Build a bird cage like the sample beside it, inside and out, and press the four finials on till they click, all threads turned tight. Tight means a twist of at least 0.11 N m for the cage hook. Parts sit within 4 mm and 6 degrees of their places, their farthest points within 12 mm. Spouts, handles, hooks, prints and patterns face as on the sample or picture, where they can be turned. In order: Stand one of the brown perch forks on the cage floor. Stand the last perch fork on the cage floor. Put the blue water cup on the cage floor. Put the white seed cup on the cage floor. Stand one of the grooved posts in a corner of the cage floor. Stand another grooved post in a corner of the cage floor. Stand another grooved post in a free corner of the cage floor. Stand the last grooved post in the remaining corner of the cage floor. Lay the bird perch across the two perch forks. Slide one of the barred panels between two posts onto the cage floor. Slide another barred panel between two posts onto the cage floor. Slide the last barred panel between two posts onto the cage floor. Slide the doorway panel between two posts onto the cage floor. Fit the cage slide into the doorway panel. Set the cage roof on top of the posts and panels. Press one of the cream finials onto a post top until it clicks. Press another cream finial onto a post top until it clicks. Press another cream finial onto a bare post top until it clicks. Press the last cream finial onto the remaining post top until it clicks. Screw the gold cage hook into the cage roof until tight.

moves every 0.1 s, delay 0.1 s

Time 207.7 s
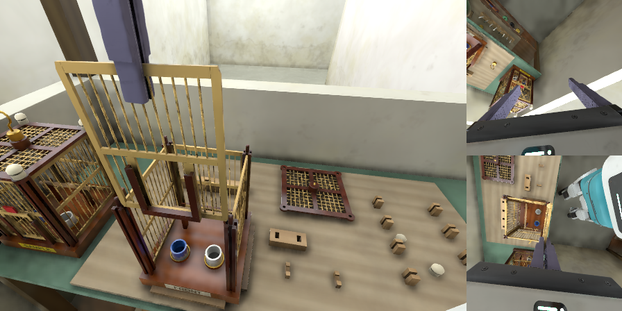C537 R477522312495600501482500402003e551476300 L387539253464587535430500429128e378524178 E475537

R500501500500500499500
hold
R500502501
R500502500
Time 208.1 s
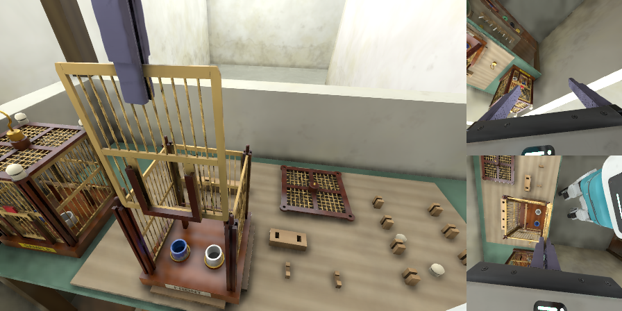C537 R477522312496600501482500402003e551476300 L387539253464587535430500429128e378524178 E475537

R500501500500502500500
R499500500
R498500500500498500500e498499498
R498500500500496500500e498499498
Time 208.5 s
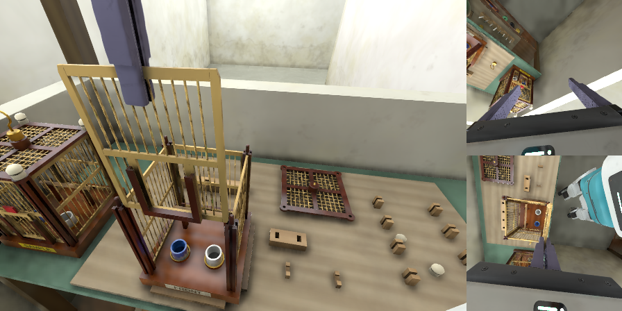C537 R477522312496600501480500402003e551476300 L387539253464587535430500429128e378524178 E475537

R499500501500500500500
R499500500500504500500
R499500500500502500500
R499500500500499500500
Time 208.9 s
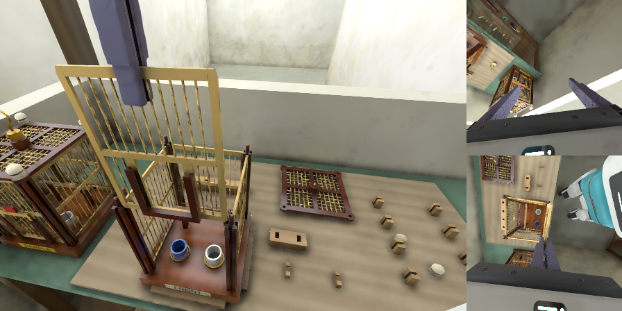C537 R476522312496600501481500402003e550476300 L387539253464587535430500429128e378524178 E475537

R499501500
R499501500500499500500
R500502500
hold
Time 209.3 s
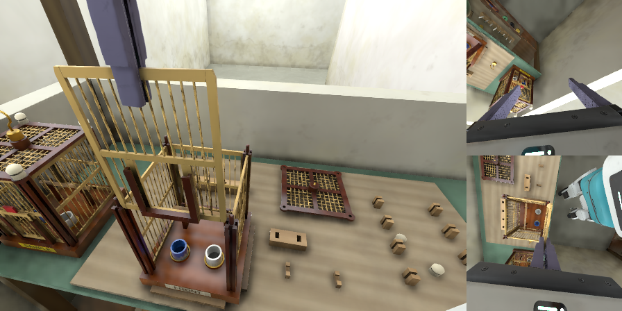C537 R476523312496600501482500402003e550476300 L387539253464587535430500429128e378524178 E475537

R502501500500502501500
R502501500
R503501499500498501500
R503501499500496501500
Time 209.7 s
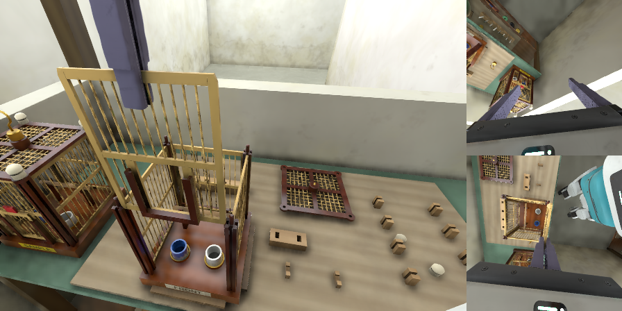C537 R477523312495600501481500402003e551476300 L387539253464587535430500429128e378524178 E475537

R503501500500499500500
R502500500500502500500
R501500500
R501500500500501500500
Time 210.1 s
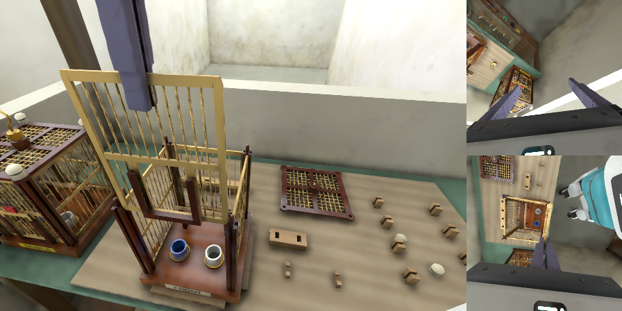C537 R478524312495600501482500402003e553477301 L387539253464587535430500429128e378524178 E475537

hold
hold
hold
R500500499500502500507
R500501499500502501500
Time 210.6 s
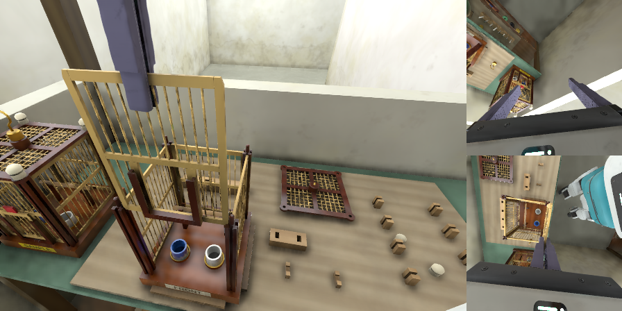C537 R478524312494600501481500402003e553477301 L387539253464587535430500429128e378524178 E475537

R500502499500499501500
R500503500500496500500
R500504500500499500500
R500504500500503500500
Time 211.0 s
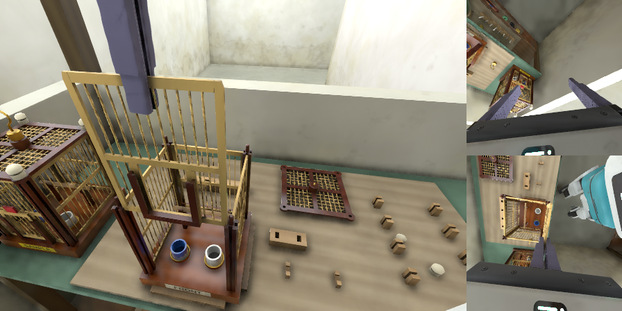C537 R478525312494600501483500402004e554477301 L387539253464587535430500429128e378524178 E475537

R501505500500502500500
R500508500500499500500e503500500
R500514500e503501501
R500520500e504503504
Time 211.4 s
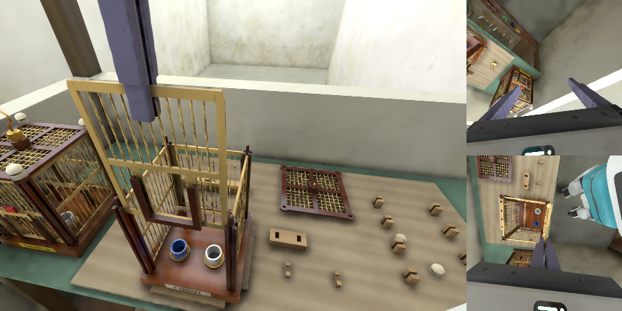C537 R478528312494600501481500402004e555477302 L387539253464587535430500429128e378524178 E475537

R500529500e505506508
R500536500e505508510
R500540500e504509510
R500541500e502510510
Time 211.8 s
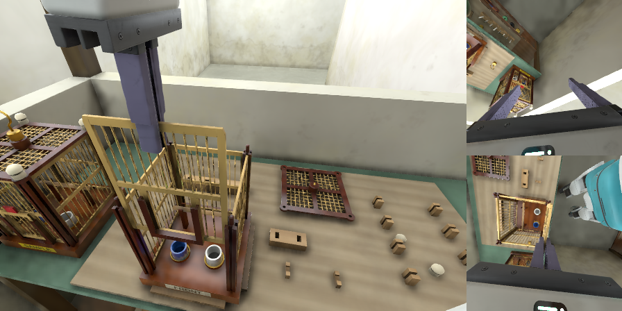C537 R478540312494600501482500402004e557480305 L387539253464587535430500429128e378524178 E475537

R500541500e500510510
R500541500e499510510
R500541501e497510510
R500540500e496511509
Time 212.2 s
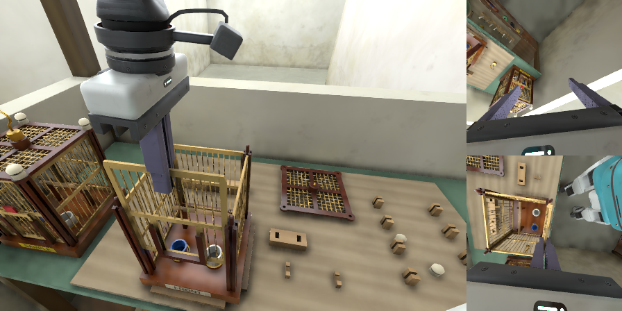C537 R478559312494600501482500402004e557484309 L387539253464587535430500429128e378524178 E475537

R499537500e495510508
R500531500
R500523500
R500518500
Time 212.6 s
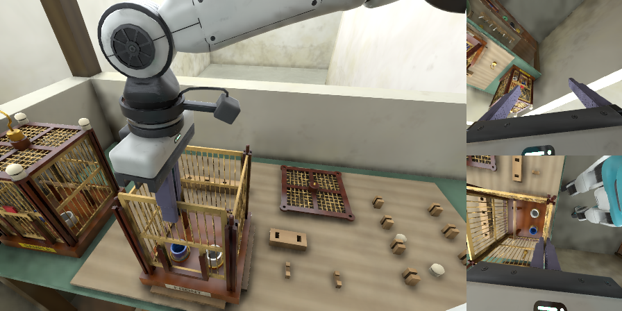C537 R478575312494600501482500402004e555489313 L387539253464587535430500429128e379524178 E475537

R500514500
R500511500
R500506499
hold
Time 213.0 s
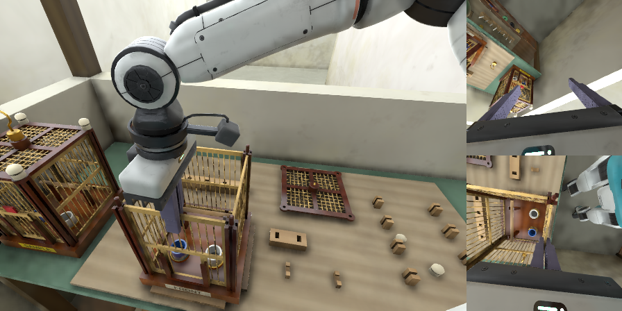C537 R478582312494600501482500402004e553491315 L387539253464587535430500429128e378524178 E475537

R500500500
hold
R500500500500500500524
hold
hold
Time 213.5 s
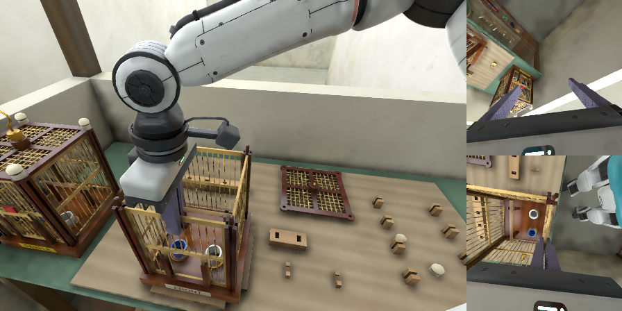C537 R478583312494600501482500402004e553491315 L387539253464587535430500429128e378524178 E475537

hold
hold
hold
R500493501
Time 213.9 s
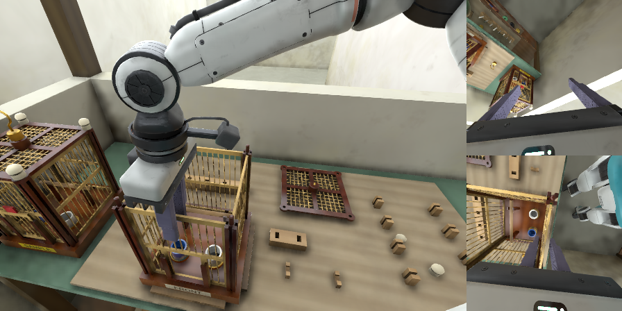C537 R478583312494600501482500402028e553491315 L387539253464587535430500429128e378524178 E475537

R500484501e504493495
R501475500500501500500e506489492
R504469500500503500520
R514468504500507500500
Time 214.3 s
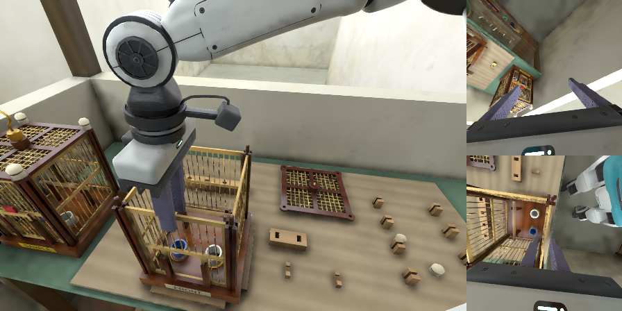C537 R478574312494600501480500402028e555488313 L387539253464587535430500429128e379524178 E475537

R525470509500510500500
R532479514500510500500e533494493
R534489518500510500500e533498495
R529496517500508500500e528502497
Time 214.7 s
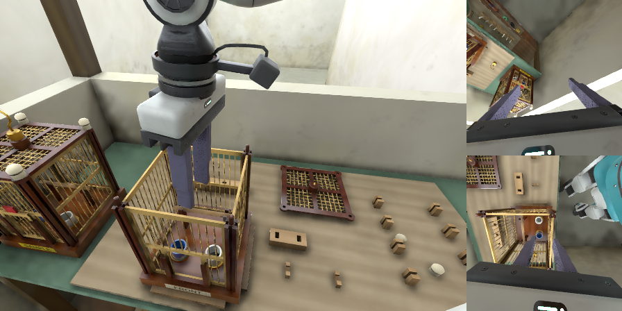C537 R488563316493600502468500405045e566485310 L387539253464587535430500429128e378524178 E475537

R523499515500506500500
R517500512500505499500
R511501508
R505501504
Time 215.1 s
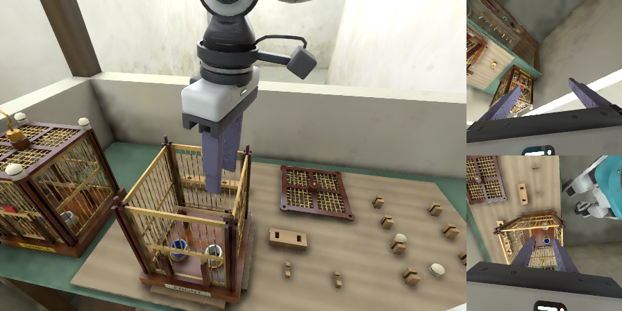C537 R499562323493600503458500409048e577486309 L387539253464587535430500429128e378524178 E475537

hold
hold
hold
B500500498
B500500490
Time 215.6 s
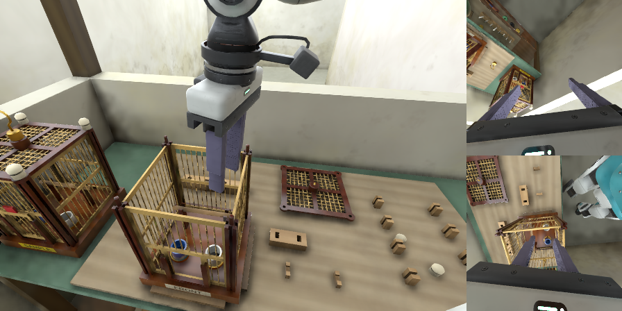C537 R500563324494600503458500409048e578487309 L387539253464587535430500429128e379524178 E475537

B500500478
R501500501500501500500 B500500467
L501500501 B500500457
R501500500 B500500448
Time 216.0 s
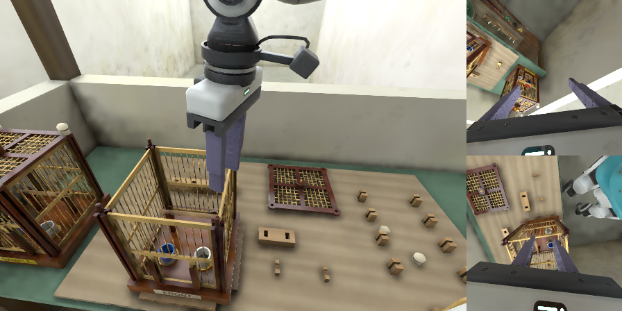C537 R500563324494600503457500410048e576487311 L387539253464587535430500429128e379524176 E475537

L500500501 B500500440
B500500434
B500500430
B500500426
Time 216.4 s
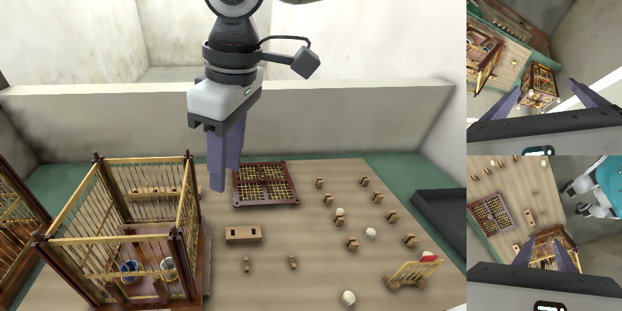C537 R500563324494600503457500410048e575487311 L387539254464587535430500429128e380524175 E475537

L501500500 B500500424
R501500500 B500500424
B500500427
B500500430
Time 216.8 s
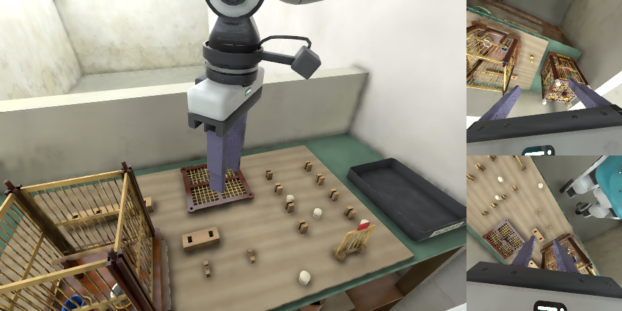C537 R500563324494600503457500410048e575487311 L388539254464587535430500429128e380524174 E475537

B500500435
B500500442
B500500450
R499500500 B500500459
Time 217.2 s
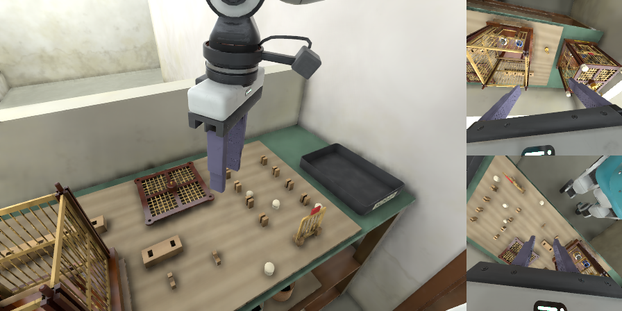C537 R500563324494600503457500410048e576487311 L388539254464587535430500429128e379524176 E475537

B500500470
L499500499 B500500480
R499500499 B500500491
hold
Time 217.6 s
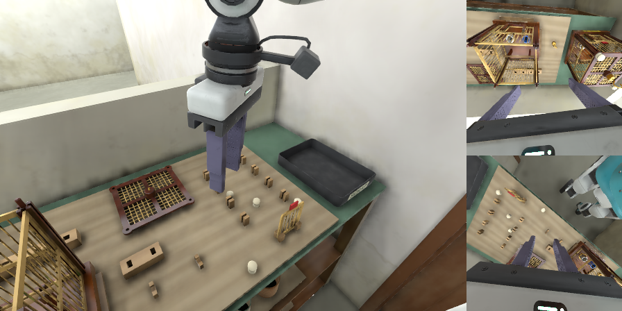C537 R500563324494600503457500410048e578487310 L388539253464587535430500429128e379524178 E475537

L500500499
hold
hold
hold
R505504502500502500500
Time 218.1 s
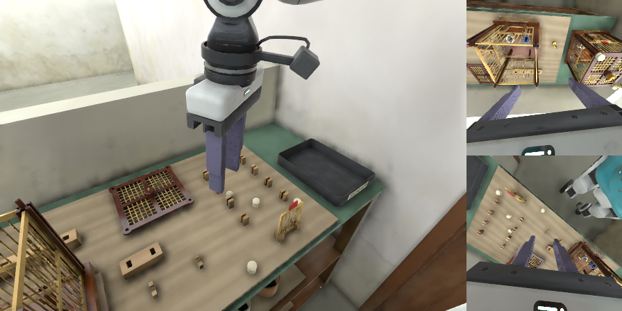C537 R500563323494600503457500410048e578487309 L388539253464587535430500429128e378524178 E475537

R510509505500503500500
R517514509500505500500
R523519512500508500500
R528524514500510501500e526521505
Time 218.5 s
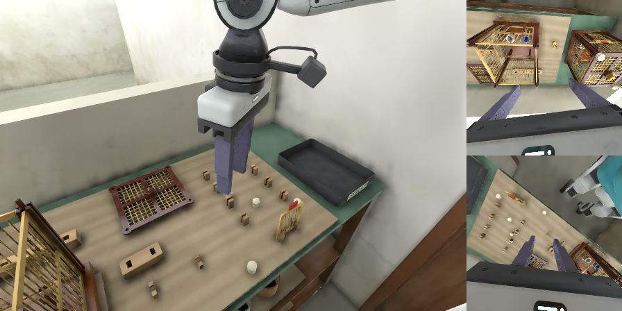C537 R504566326494600503453500412048e582489310 L388539253464587535430500429128e379524178 E475537

R532528516500510500500e532530507
R535529517501511500500e532534506
R535528518501512500500e532536503
R536528518500512500500e530537500
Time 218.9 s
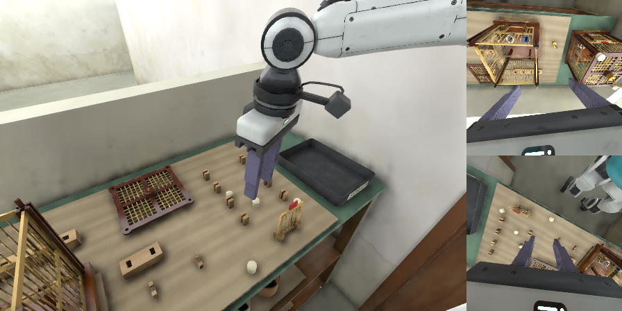C537 R518578333494600505439500420048e595501312 L388539253464587535430500429128e378524178 E475537

R536529518500511500500e528534496
R534528518501511500500e525527492
R532526517501511500500e521527492
R527522514500509500500
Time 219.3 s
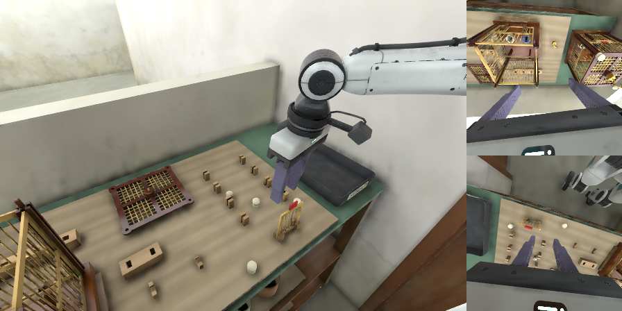C537 R534591341494600506426500433048e608516311 L388539253464587535430500429128e378524178 E475537

R523518512500507500500
R516513508501505499500
R510508505501503499500
R504503502500502500500
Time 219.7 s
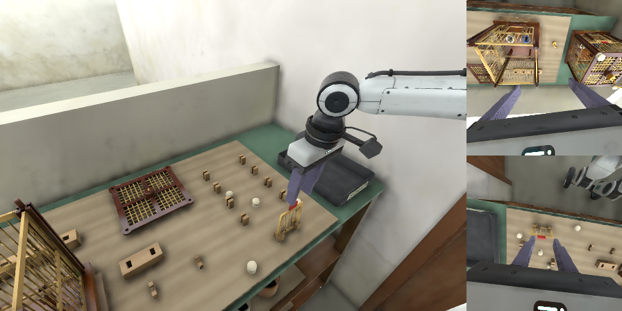C537 R544599346495600507419500442048e614524307 L388540253464587535430500429128e378524178 E475537

R501501501500501500500
hold
hold
hold
R500508500
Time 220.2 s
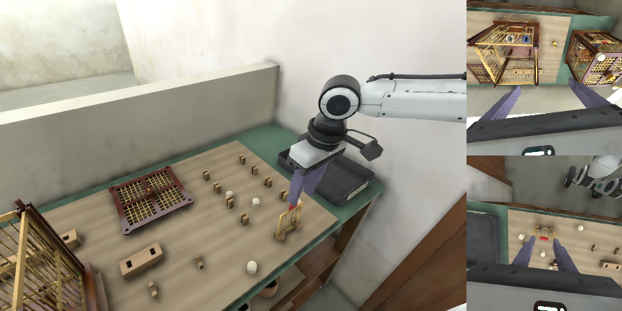C537 R545600347495600507418500443048e614524307 L388540253464587535430500429128e378524178 E475537

R499517500
R499522500e499510503
R500523500
R501519501
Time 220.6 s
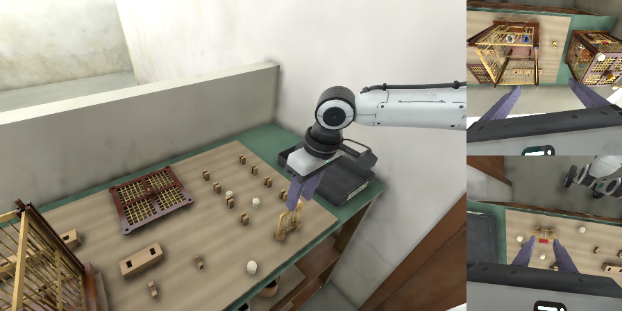C537 R545607347495600507418500443048e614526308 L388540253464587535430500429128e378524178 E475537

R500512501
hold
R500501500
R500500500500500500460
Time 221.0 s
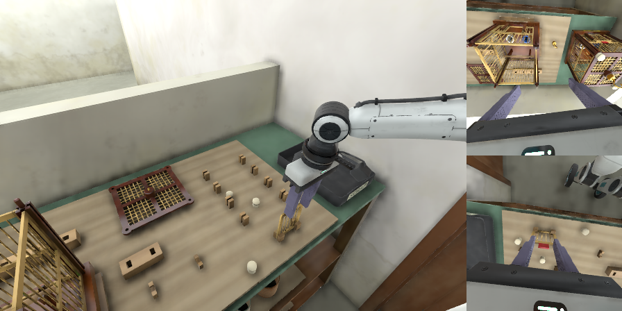C537 R545612347495600507418500443048e613528309 L388539253464587535430500429128e378524178 E475537

R500500500500500500460
R500500500500500500460
R500500500500500500460
R500500500500500500473
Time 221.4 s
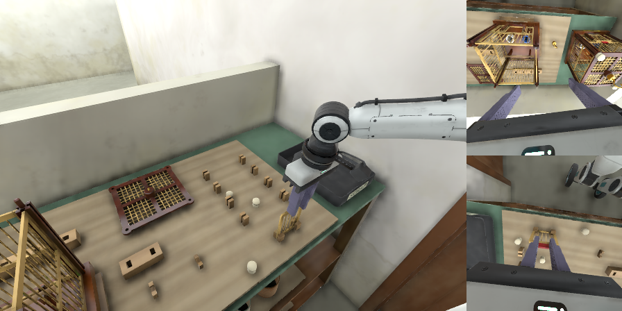C537 R545612347495600507418500443027e613528309 L388539253464587535430500429128e378524178 E475537

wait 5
R500491500
R499481499
R493475494
R484473489500502500500
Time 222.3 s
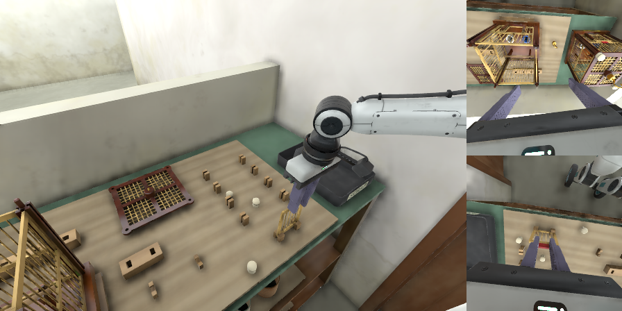C537 R545608347495600507418500443027e614527308 L388539253464587535430500429128e378524178 E475537

R472477481500506500500
R464484475499509500500e476483516
R465489476499509500500e474482516
R470492480500507500500e477486513
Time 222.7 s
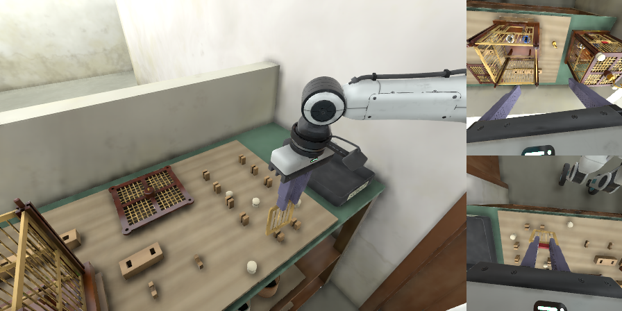C537 R533598339496600508413500450027e608522313 L388539253464587535430500429128e378524178 E475537

R479494486500505501500e484491508
R487496492500503501500
R493498496
hold
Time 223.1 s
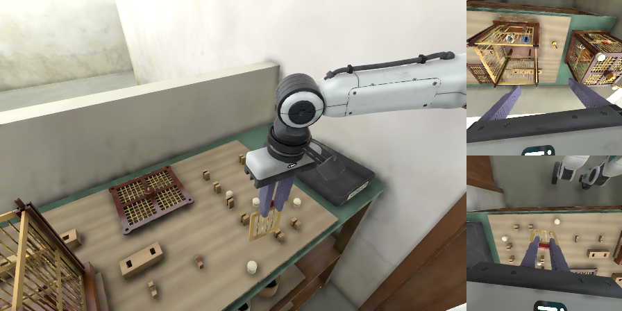C537 R524596333496600508410500457027e600517317 L388539253464587535430500429128e378524178 E475537

hold
hold
B500500504
B500500514
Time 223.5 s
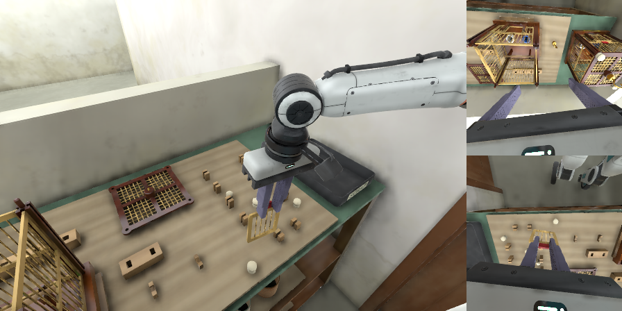C537 R523596332496600508410500457027e599517317 L388539253464587535430500429128e378524178 E475537

B500500527
R499500500 L499500499 B500500541
B500500553
R499499500 B500500561
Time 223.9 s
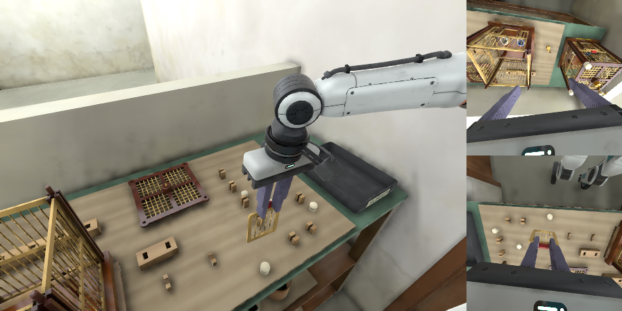C537 R523596332496600508410500457027e601517315 L387539253464587535430500429128e378524181 E475537

R499499500 L500500499 B500500567
B500500570
L500500499 B500500570
B500500566
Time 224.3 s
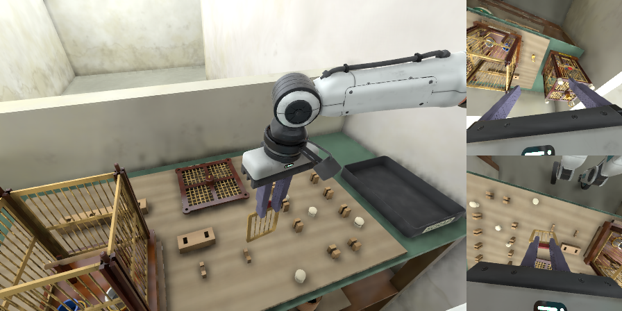C537 R523595332496600508410500457027e602517315 L388539253464587535430500429128e378525181 E475537

B500500560
B500500551
L500500501 B500500539
B500500525
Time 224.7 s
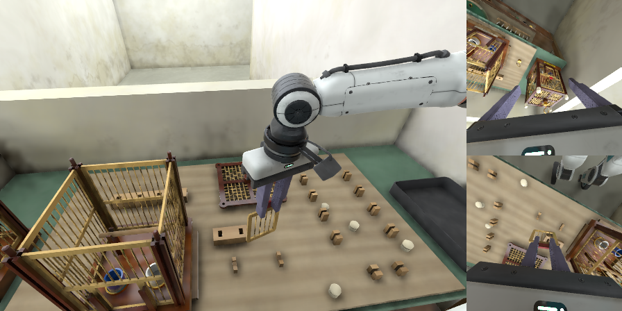C537 R523595332496600508410500457027e600517316 L388539253464587535430500429128e378525180 E475537

R501500500 L501500501 B500500511
R502500500 L501500501
hold
hold
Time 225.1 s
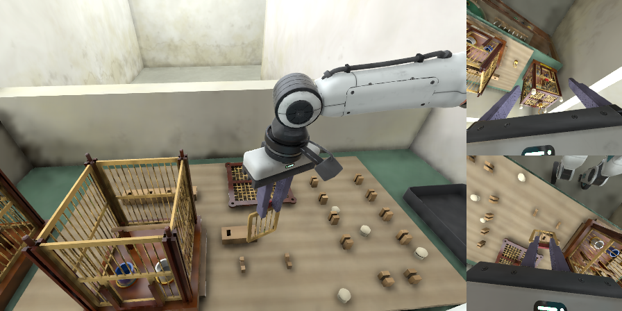C537 R523595332496600508410500457027e599517317 L388539253464587535430500429128e378524178 E475537

hold
R496497492
R490494482
R484491472500502500500
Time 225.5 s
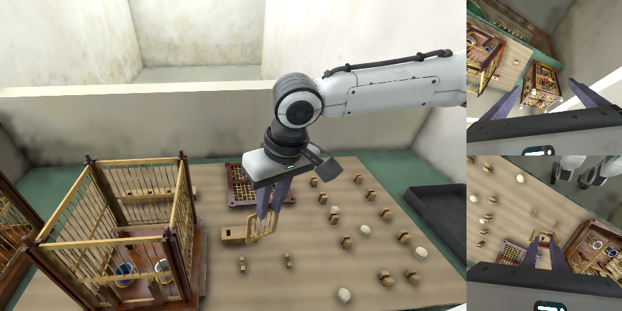C537 R522594330496600508410500457027e599516317 L388539253464587535430500429128e378524178 E475537

R480488464500503500500
R476486458499505500500e471479506
R472486456499506500500
R469487457499507500500
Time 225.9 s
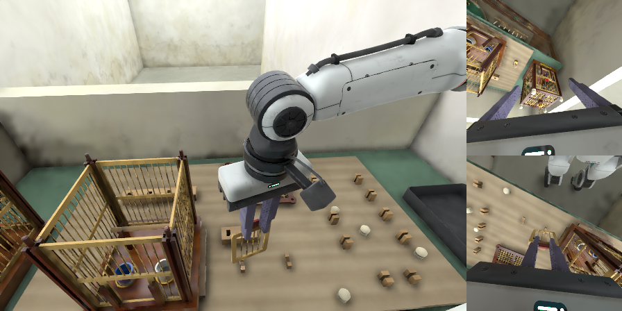C537 R512589313497600509407500463027e589510319 L388539253464587535430500429128e378524178 E475537

R466488459499507501500
R463488462499507501500e449477497
R460488465499507501500
R456488470499506501500
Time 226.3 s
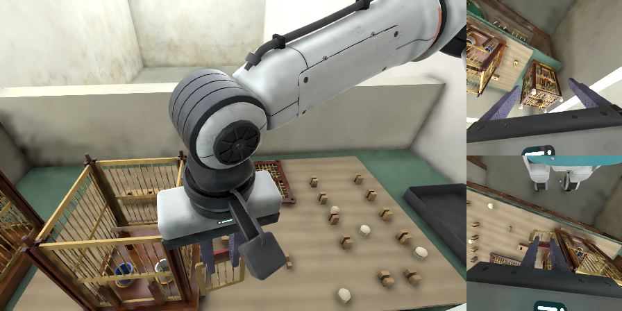C537 R497583295498600509404501473027e567499320 L388539253464587535430500429128e378524178 E475537

R453488476500506500500
R450487486500507500500
R448487495500507501500
R448488501499506501500e461499485
